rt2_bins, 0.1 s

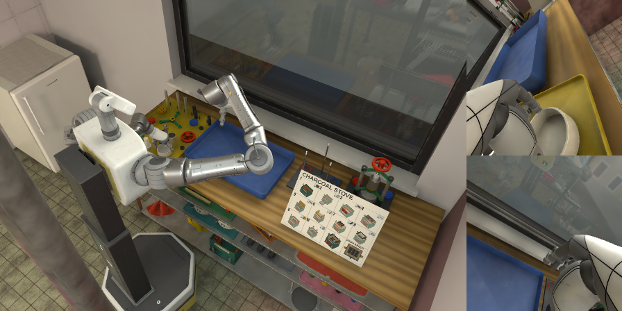R 534 -178 1254, 0 0 -100, 100 0 0, 104, tips 9 -10 133, 25 112 135, 7 113 135, -11 113 131. L 418 255 814, 12 7 -99, -54 84 0, 50, tips 11 -6 134, 16 -98 136, 7 -47 73, -11 -43 65. Base. Camera -375 -1097 2407, 48 48 -74, 70 -71 -1

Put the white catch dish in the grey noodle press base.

0 128 128 128 128 128 128 0 128 128 128 128 128 128 128 128 128 128 128 128 128 128 141 128 128 125 167 128 128 128 128 128 128 128 128 127 128 128 127 128 128 128
